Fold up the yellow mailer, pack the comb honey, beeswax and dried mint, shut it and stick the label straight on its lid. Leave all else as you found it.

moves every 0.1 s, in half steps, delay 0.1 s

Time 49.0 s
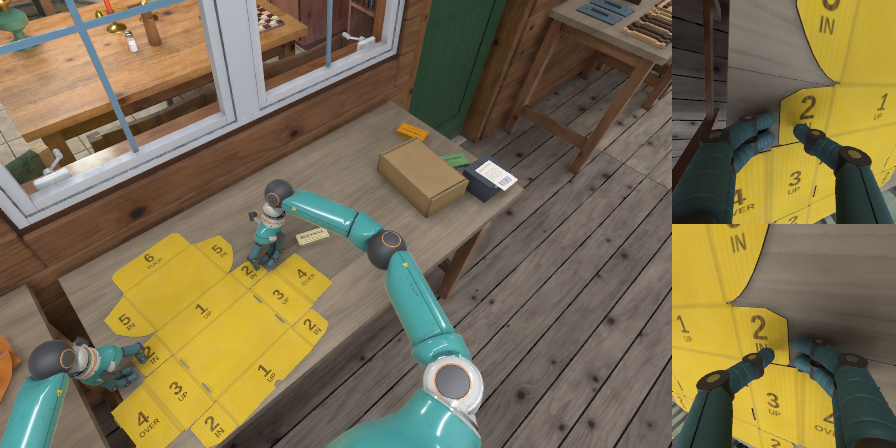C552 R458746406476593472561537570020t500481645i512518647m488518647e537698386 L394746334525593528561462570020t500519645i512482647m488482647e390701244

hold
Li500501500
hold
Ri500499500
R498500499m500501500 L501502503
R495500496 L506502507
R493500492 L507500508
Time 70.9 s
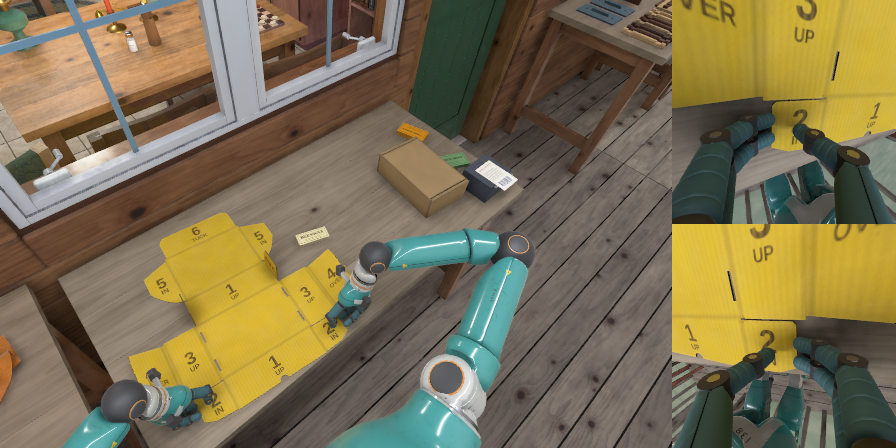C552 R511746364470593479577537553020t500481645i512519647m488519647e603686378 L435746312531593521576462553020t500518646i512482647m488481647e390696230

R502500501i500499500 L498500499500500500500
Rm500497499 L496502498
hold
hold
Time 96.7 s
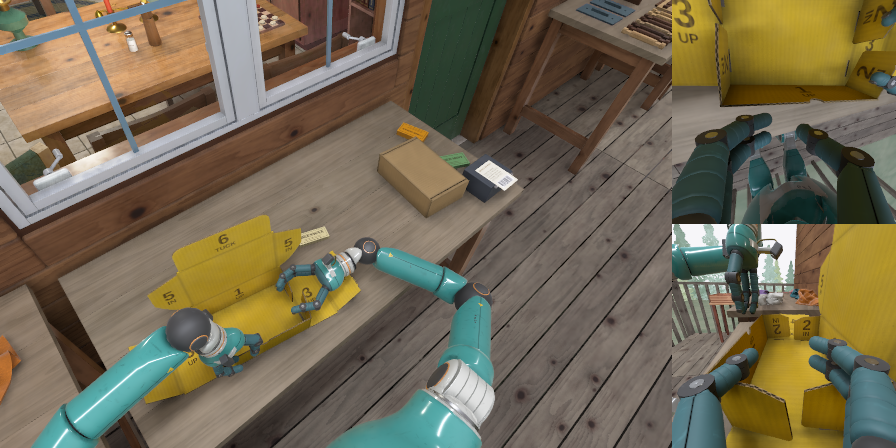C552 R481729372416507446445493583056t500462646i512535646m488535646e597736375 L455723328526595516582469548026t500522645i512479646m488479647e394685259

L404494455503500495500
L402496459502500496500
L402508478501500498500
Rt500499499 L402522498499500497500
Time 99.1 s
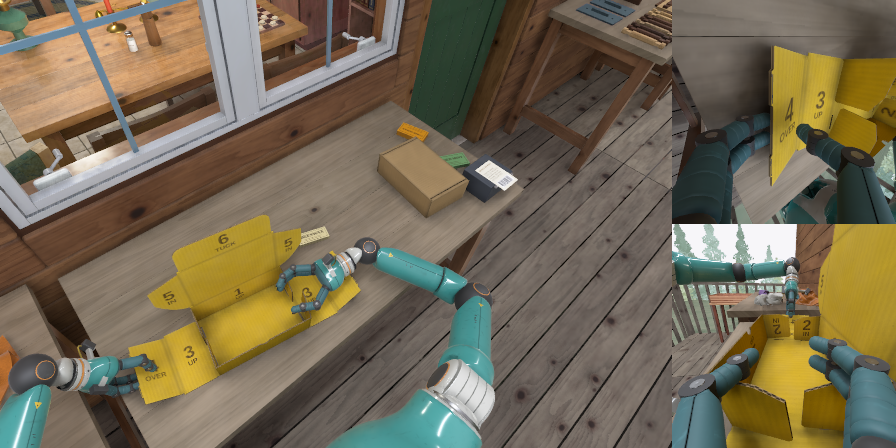C552 R481729372416507446445492583055t500463646i512535646m488535646e597736375 L403739329550581530570442541026t500522645i512479646m488479647e390699239

L535464525495500506500
L542472528492500512500
L544482529491500515500
L539490525491500515500i500501500m500501500
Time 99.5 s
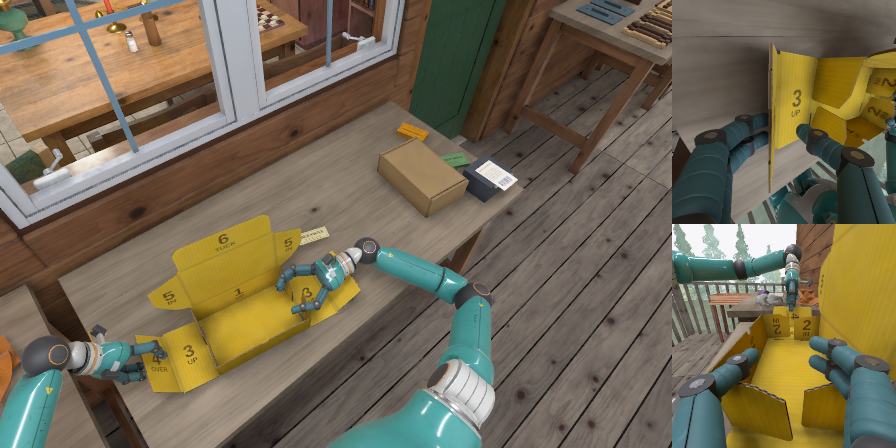C552 R480729372416507446445492583055t500463646i512535646m488535646e597736375 L411732333545585527574448543027t500522645i512478647m488478647e390696246

L528496520491500514500
Rt500497499 L515500511
L506502505499500502500i500502500
Rm500500501 Lm500502499
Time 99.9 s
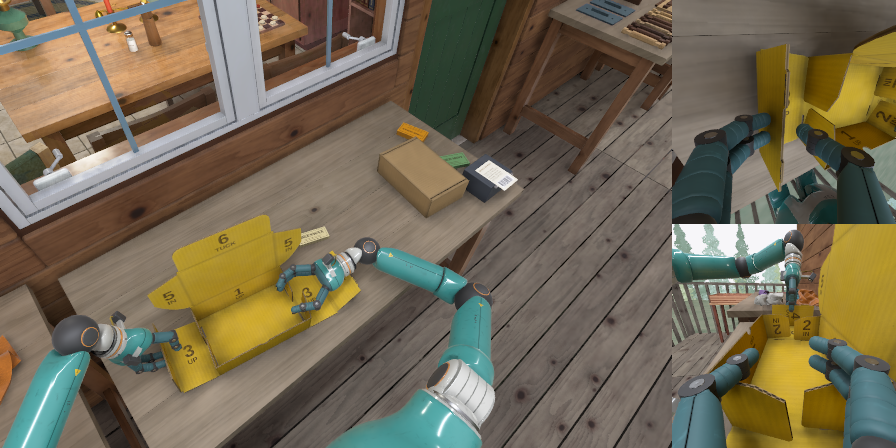C552 R481729372416507446445492583055t500463645i512535646m488535646e597736375 L416731336538590522577456546027t500522645i512478647m488478647e391694250

Rt500498500
L499502502500500500500t500496500i500501500
L497506501496500503500t500495500m500501500
Rt500499501 L496508500494500508500t500495500m500500501
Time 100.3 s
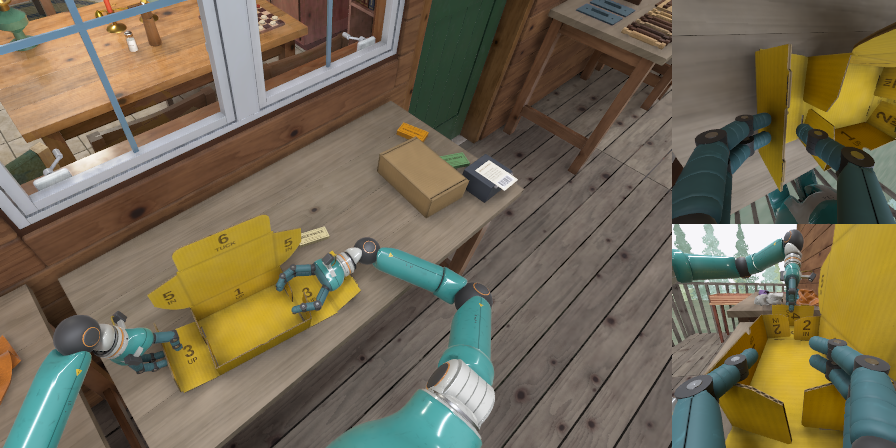C552 R481729372416507446445493583056t500463645i512535646m488536647e597736375 L416731336537590522578457546025t500521645i512478647m488478646e391694251

L496508500493500510500t500495500m500500501
Rm500499499 L496508498493500510500t500495500m500501500
L496508498494500508500t500495500m500500499
L496508500496500509500t500495500
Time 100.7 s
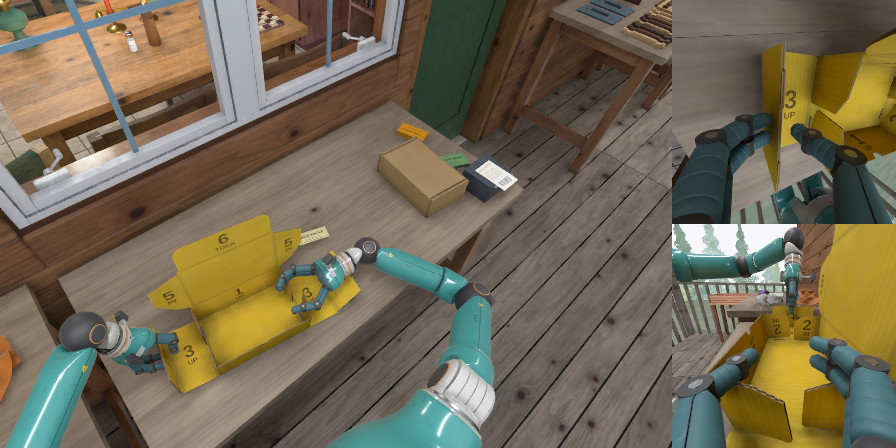C552 R481729372416507446445493583056t500463645i512535646m488536647e597736375 L415733336530594518580465548019t500514645i512478647m488478647e391693253

Rm500499500 L496508500495500511500t500495500
L496508500493500510500t500495500
L497506501t500495500
Lt500499499i500502499
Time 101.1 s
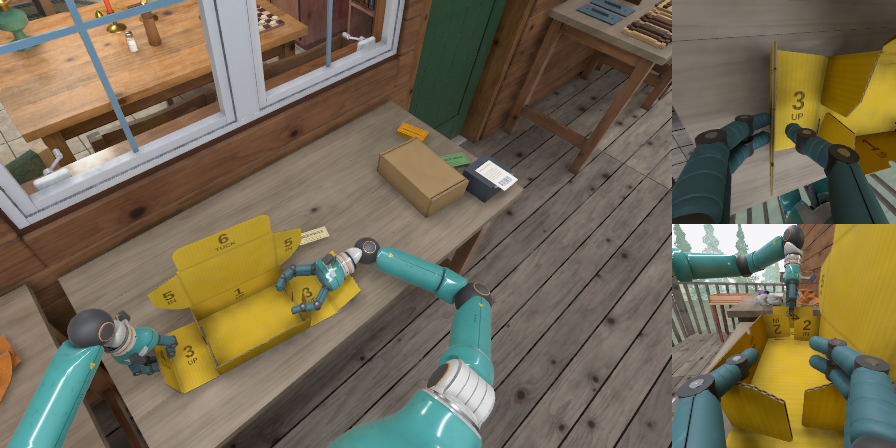C552 R481729372416507446445492583055t500463646i512535646m488536646e597736375 L414734335524596514583472549014t500509645i512478647m488477646e392693254

Lt500497497i500505498m500504499
Lt500493495i500509497m500507498
Lt500490495i500511497m500509497
Li500509498
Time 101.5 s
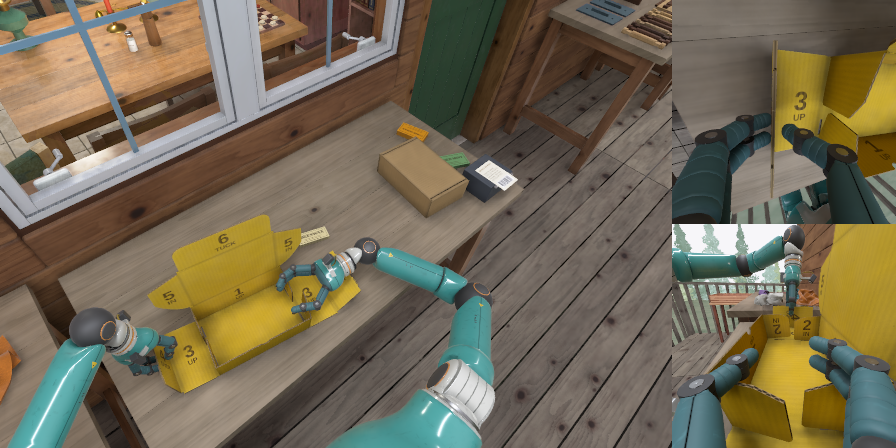C552 R481729372416507446445492583055t500463646i512535646m488536647e597736375 L414734335524596514583472549005t500503642i512482645m488481645e392693254

Lm500505499
Li500507498m500505499
hold
Rm500498500 Lt500496498
Lt500495498
hold
Rm500499500
Rt500499500 Li500507498m500505499
L496494498498500504500
L493482497498500508500
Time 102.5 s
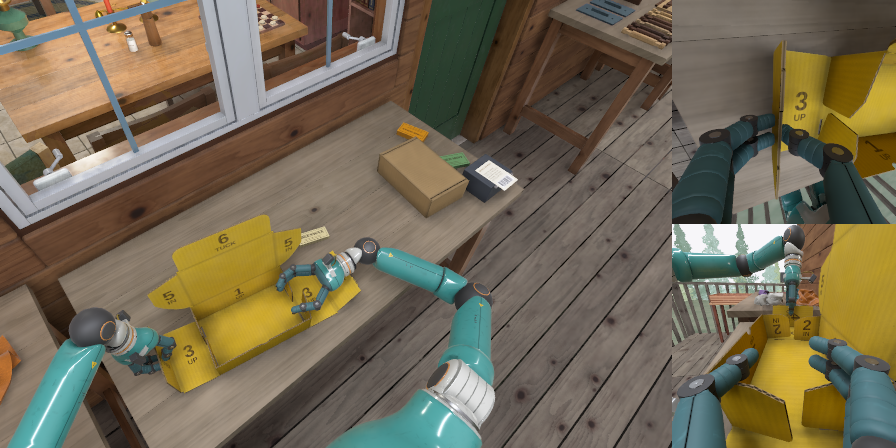C552 R481729372416507446445492583055t500463645i512535646m488535647e597736375 L413734335524596514583472549000t500501642i512484645m488484645e392692254

L500466500497500516500t500495498e505470509
L514454509496500522500i500508498m500505499
L528450520494500526500t500495498
L541456526494498526500m500506498
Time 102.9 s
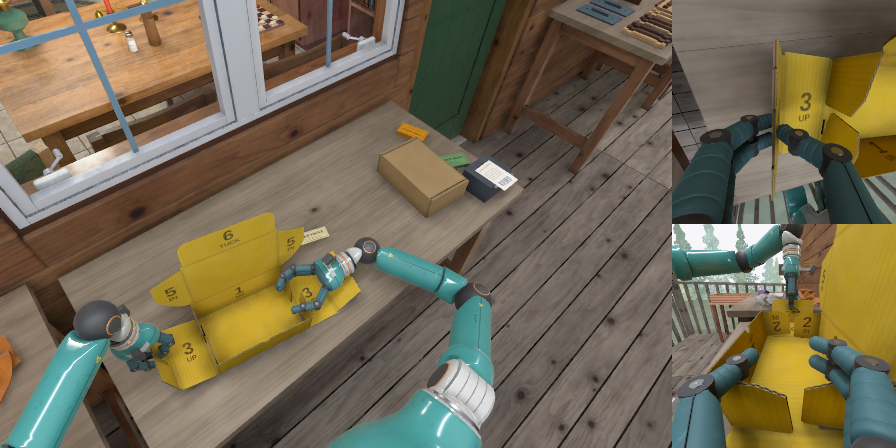C552 R481729372416507446445492583055t500463645i512535646m488535647e597736375 L414726335510599512585485550000t500500642i512484646m488484645e394685259

L549464532494498526500t500494497i500509497
L553470534495498524500
L555478534496498522500e536466564
L556486535496498522500t500493496e543456560
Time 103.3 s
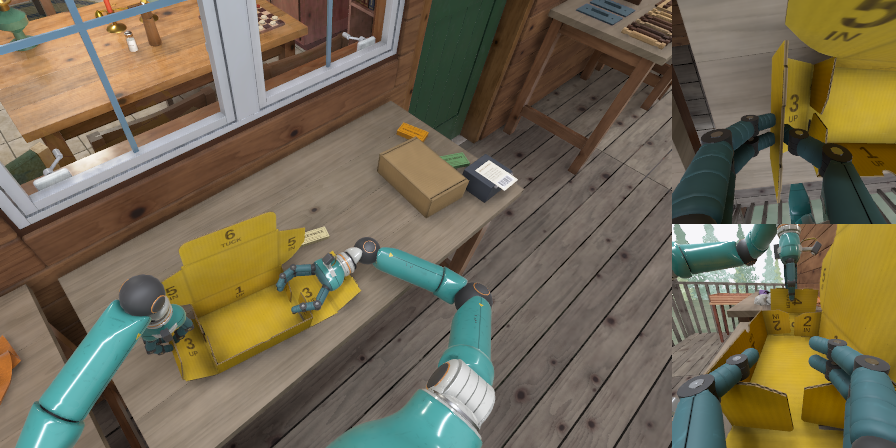C552 R481729372416507446445492583055t500463645i512535646m488535647e597737375 L425718341491599508586503551000t500501643i512484646m488484645e401679273

L558494536495498520500e550456563
L558498536495498520500e552458558
L547504531497498516500e548468549
L535506523497498512500
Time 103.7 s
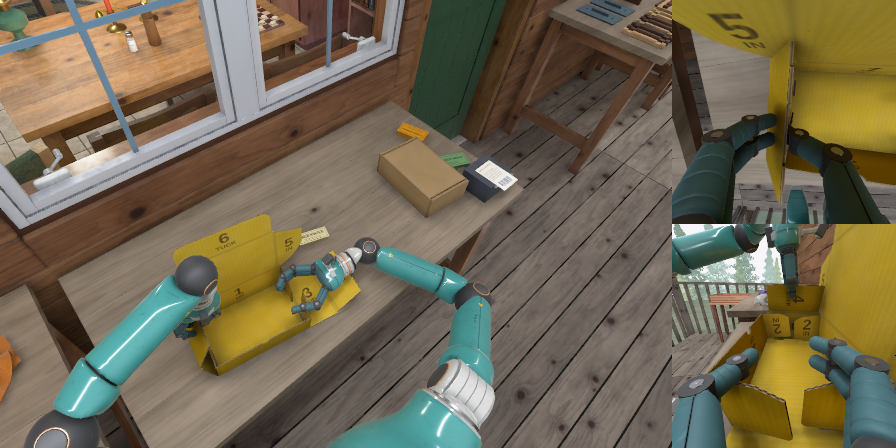C552 R480729372416507446445492583055t500463645i512535646m488535647e597737375 L437717348476597504583518552000t500502643i512485646m488484645e412670285

L518504513499498506500
L506502505
L501502503
Lt500491495i500507498m500506499
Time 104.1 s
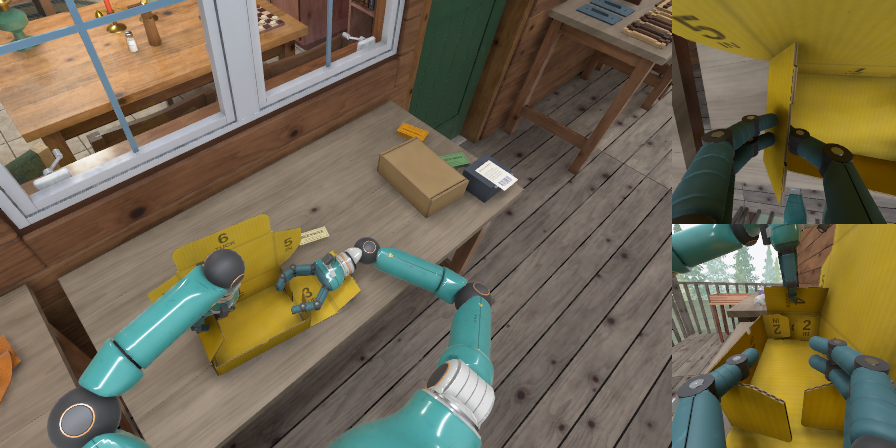C552 R480729372416507446445492583055t500463645i512535646m488536647e597737375 L440718350472596503582522553000t500502643i512485646m488484645e414669288

Rm500500501 Lt500492496i500506498m500505499
Lt500497498i500502499m500502499
Lt500501500i500499500m500499500
Rt500498501m500499500 Lt500502500i500498500m500498500
Lt500503500i500497500m500497500
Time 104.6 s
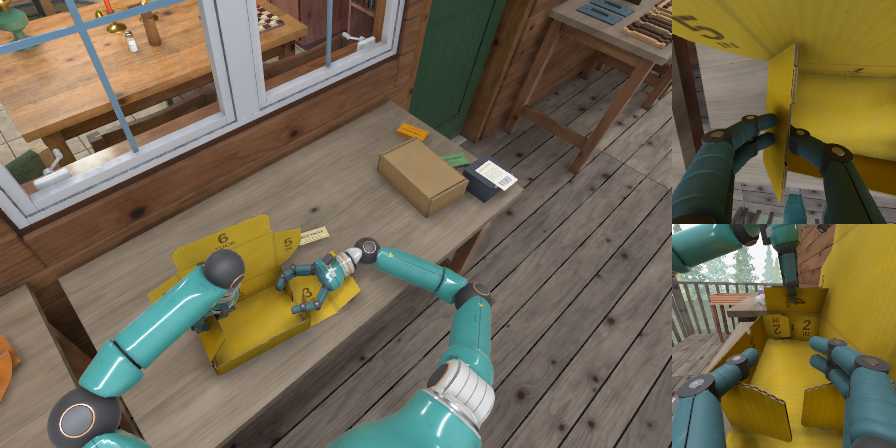C552 R481729372416507446445492583055t500463645i512535646m488537647e597737375 L440718350472596503582522553003t500503644i512484646m488483645e414669288

Rm500498499 Lt500504500i500496500m500496500
Lt500518501i500490500m500488501
Lt500526502i500482501m500477501
Lt500527501i500481500m500471500
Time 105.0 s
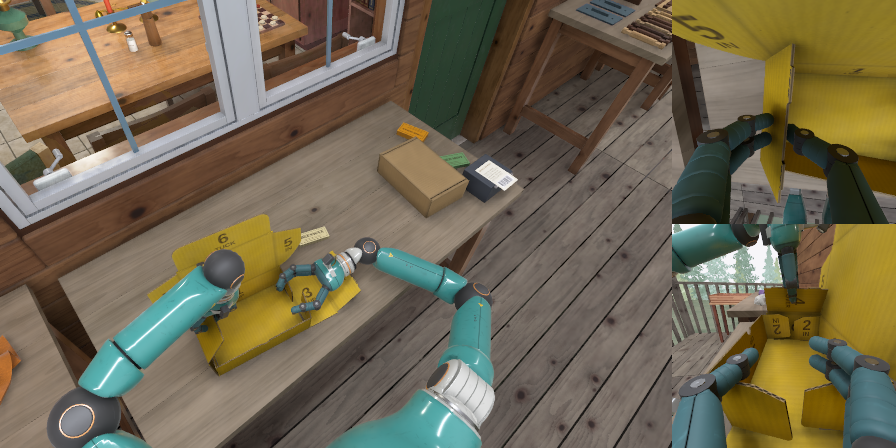C552 R481729372416507446445492583055t500463646i512535646m488536647e597737375 L440718350472596504582522553020t500514644i512477646m488475646e414669288

Rt500499499 Li500483500m500483501
Lt500509500i500488499m500497500
Li500492499m500506500
Lm500509500
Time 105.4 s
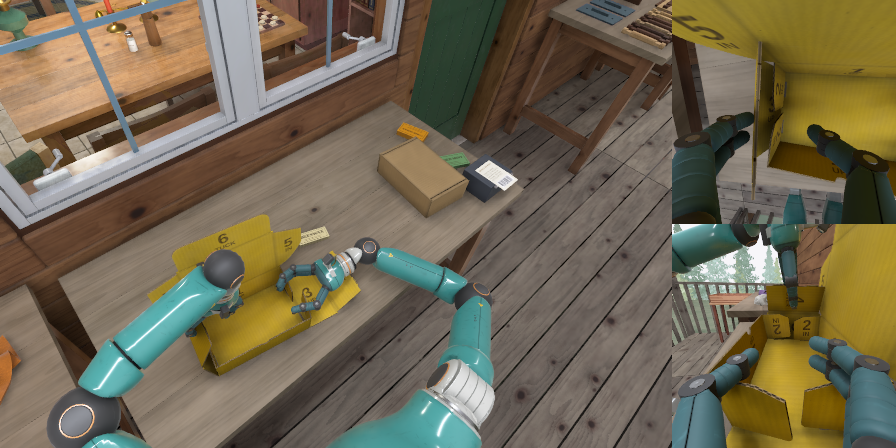C552 R481729372416507446445492583055t500464645i512535646m488536646e597737375 L440718350472596504582522553062t500536645i512457646m488455646e414669288

Lt500501500i500502500m500508500
Rt500498500 Li500507501m500508500
Li500509501m500507500
hold
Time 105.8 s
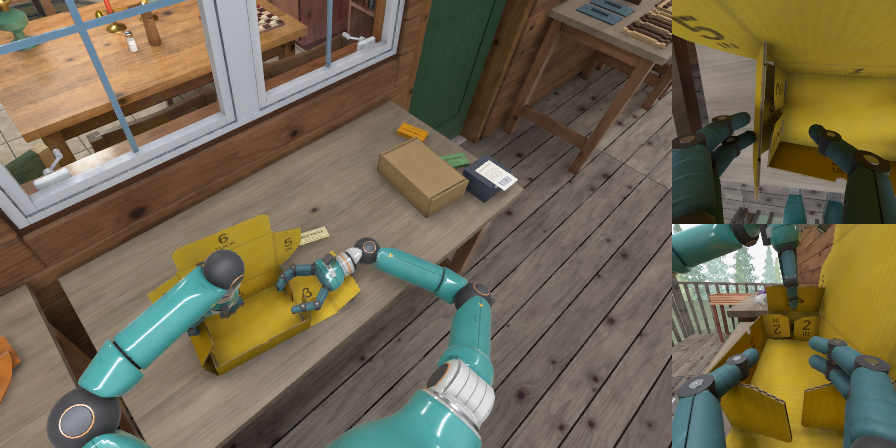C552 R481729372416507446445492583055t500464645i512535646m488536646e597737375 L440718350472596504582522553059t500537645i512459646m488463647e414669288

Li500504500
L499500502
Rt500497501 L503484504e507484499
L506466505501500498500m500501500e515464496
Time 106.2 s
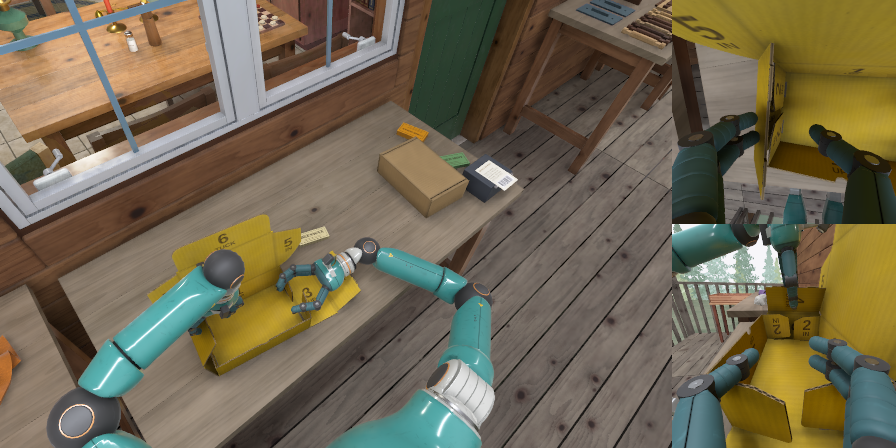C552 R480729372416507446445492583055t500464645i512535646m488535646e597737375 L440717350472596503582522553055t500537645i512464647m488466647e415668287

L501460503504502491500e500470480
L487464499511504481500e479488466
L477474493516506475500m500499500
Rt500499500 L474482490520506472500
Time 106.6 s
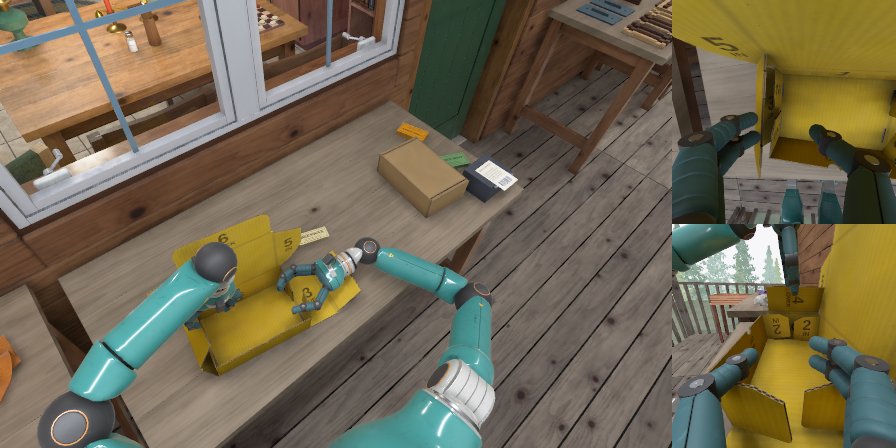C552 R481729372416507446445492583056t500462646i512535646m488535646e597737375 L440709350481598509585511552055t500537645i512464647m488466647e411665280

L470486488521506470500m500498500
L470488488521508470500m500499500
L470490488521508470500
Rm500500501 L468488487521506470500
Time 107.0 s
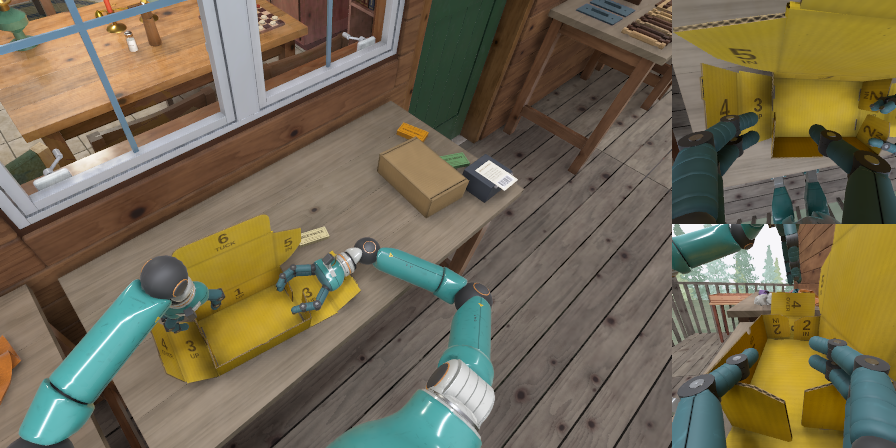C552 R481729372416507446445492583055t500463646i512535646m488535646e597737375 L434706348504597525587484547055t500537645i512464647m488465647e401670266

Rm500500501 L460492481521506470500
Rt500499499m500499500 L449498476521508470500
Rm500499499 L438506471521508470500
L430510470520508472500
